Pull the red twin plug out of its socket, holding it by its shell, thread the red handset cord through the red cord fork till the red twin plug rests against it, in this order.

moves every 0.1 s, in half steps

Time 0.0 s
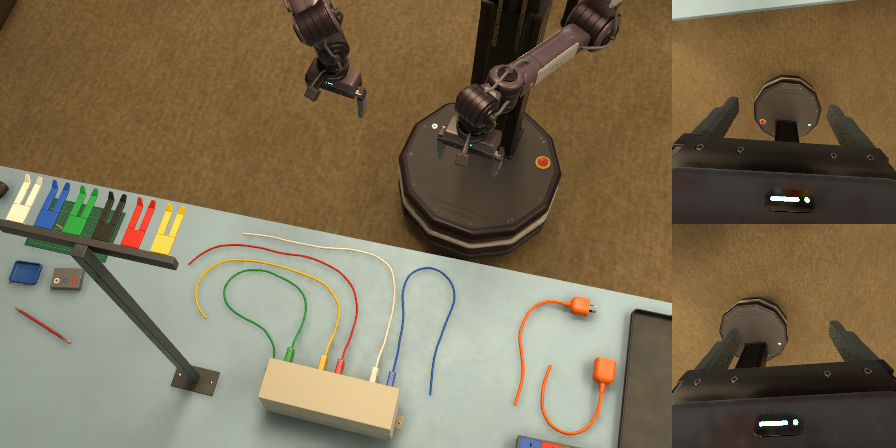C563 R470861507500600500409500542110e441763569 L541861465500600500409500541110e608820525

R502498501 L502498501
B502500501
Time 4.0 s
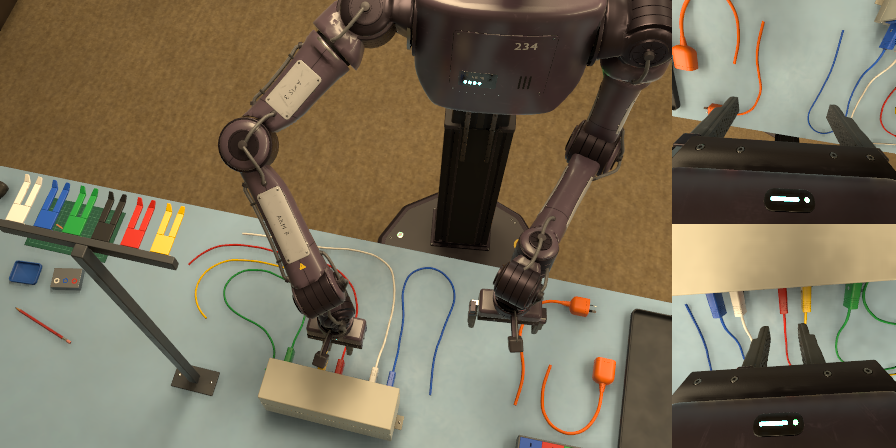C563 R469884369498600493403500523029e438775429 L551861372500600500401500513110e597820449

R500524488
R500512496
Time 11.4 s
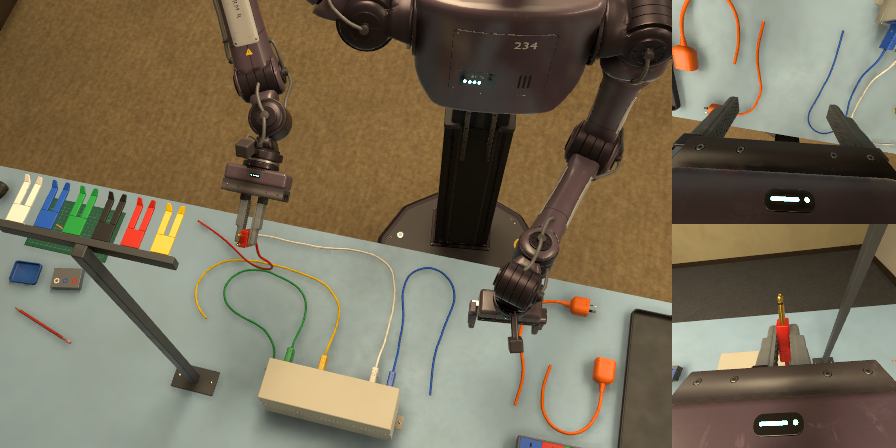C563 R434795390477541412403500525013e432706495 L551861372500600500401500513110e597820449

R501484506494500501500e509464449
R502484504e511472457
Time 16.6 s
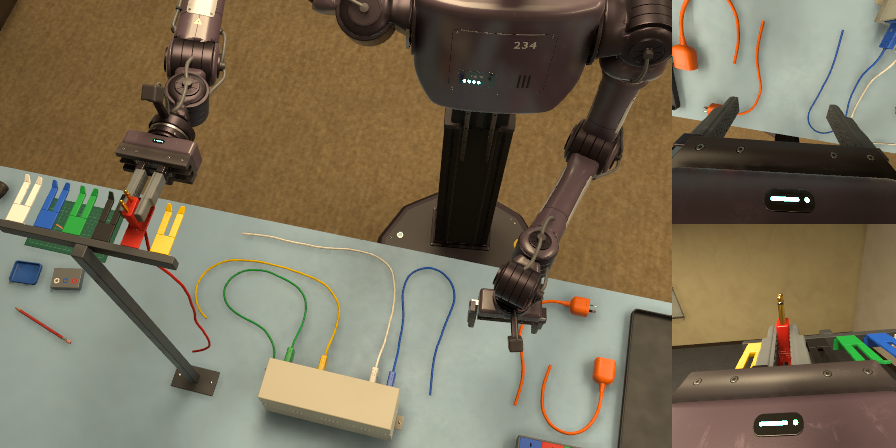C563 R406731372475491404403500525013e432723513 L551860372500600500401500513110e597820449

R503500502
hold
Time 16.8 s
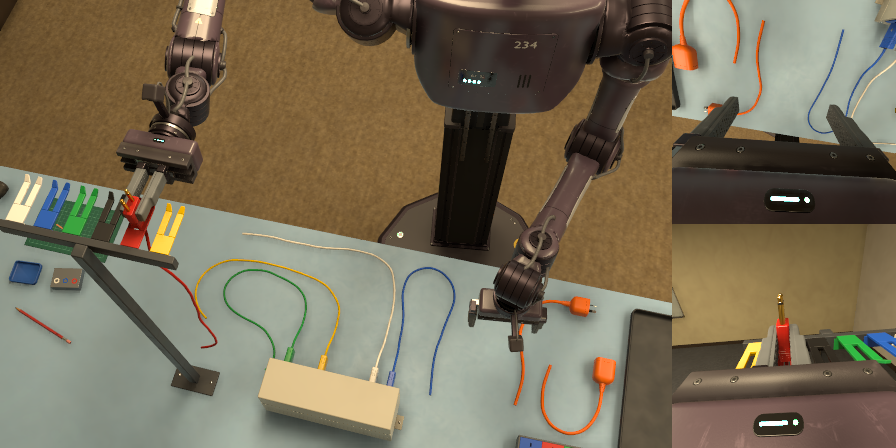C563 R406731372475491404403500525013e432723513 L551861373500600500401500513110e597820449

hold
hold
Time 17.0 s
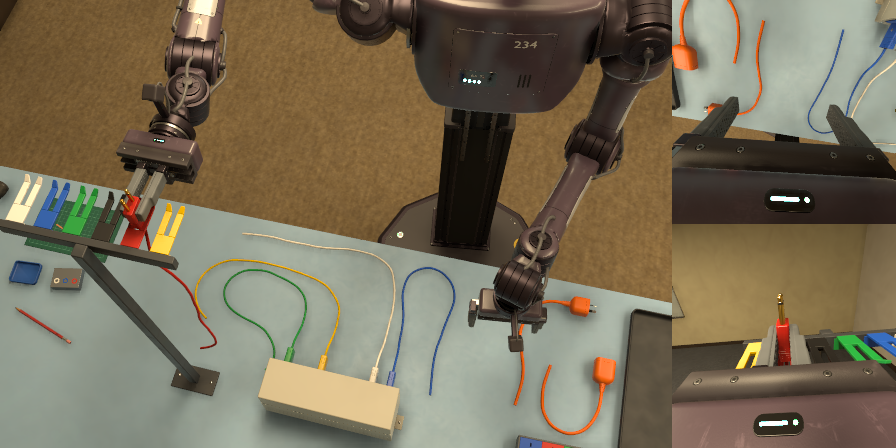C563 R406731372475491404403500525013e432723513 L551861373500600500401500513110e597820449

hold
hold
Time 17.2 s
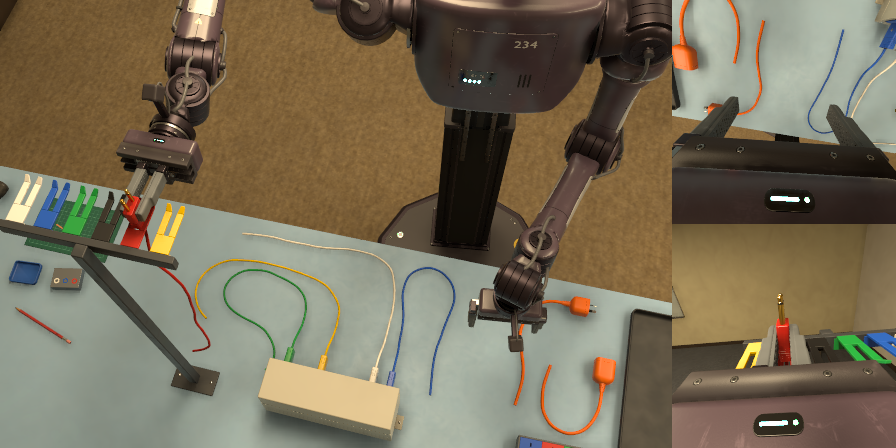C563 R406731372475490404403500525013e432723513 L551861373500600500401500513110e597820449

hold
hold
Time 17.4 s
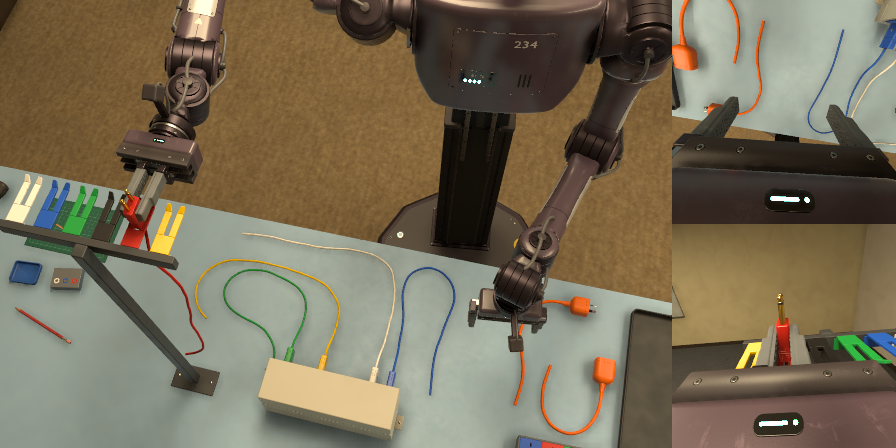C563 R406731372475490404403500525013e432723513 L551861373500600500401500513110e597820449

hold
hold
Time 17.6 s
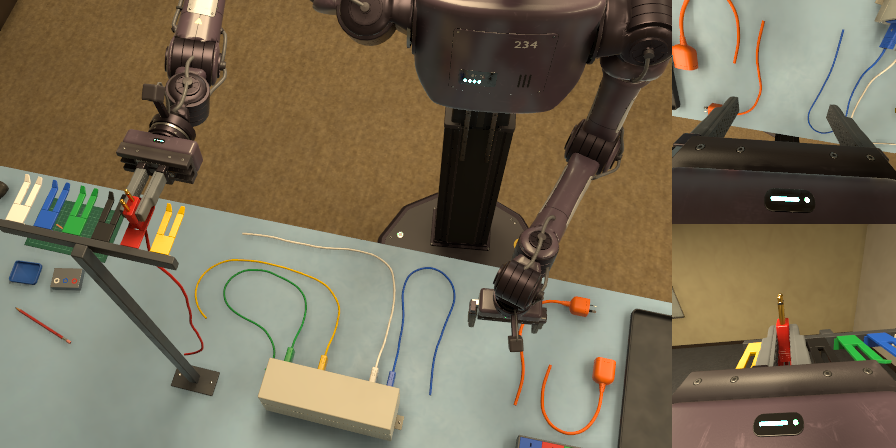C563 R406731372475490404403500525013e432723513 L551861373500600500401500513110e597820449

hold
R502500501502500501520
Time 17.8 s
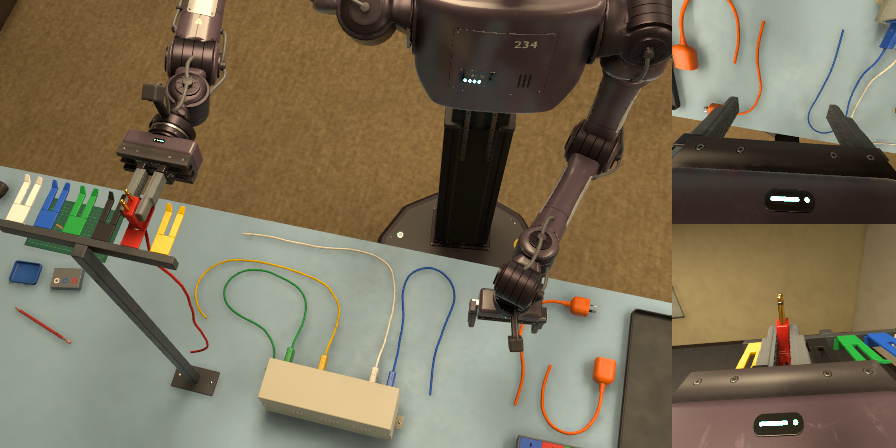C563 R406731372475490404403500525013e432723513 L551861373500600500401500513110e597820449

hold
hold
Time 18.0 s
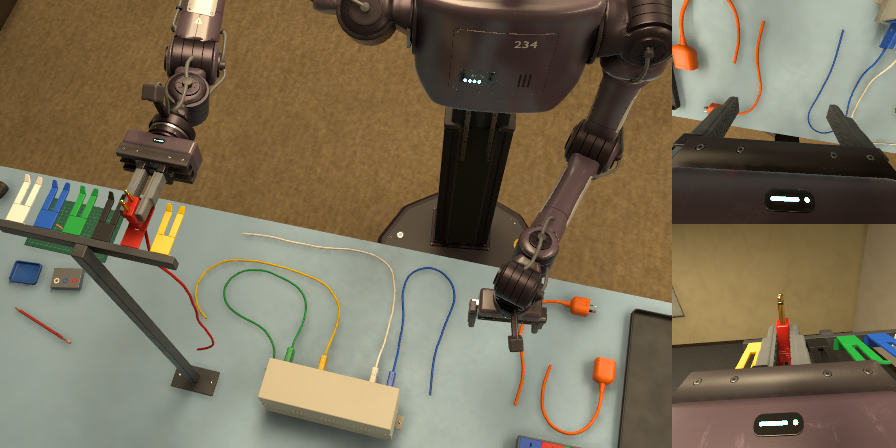C563 R406731372475491404403500525013e432723513 L551861373500600500401500513110e597820449

hold
hold
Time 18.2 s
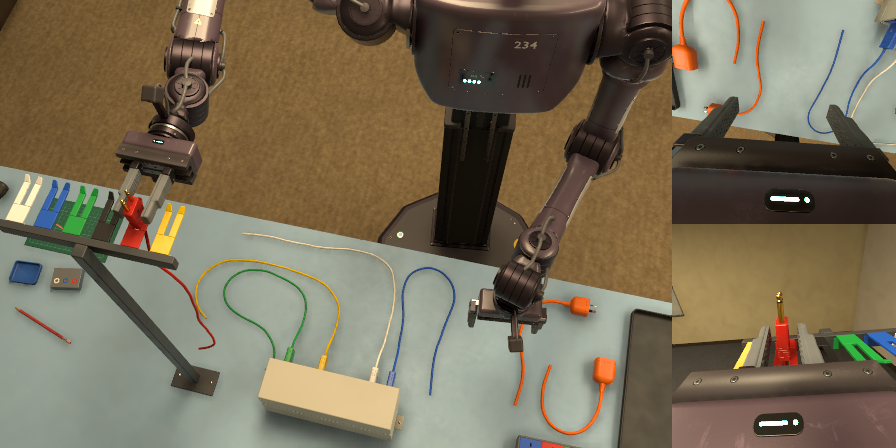C563 R406731371475491404403500525033e432723513 L551861372500600500401500513110e597820449

hold
R509494513498500499511
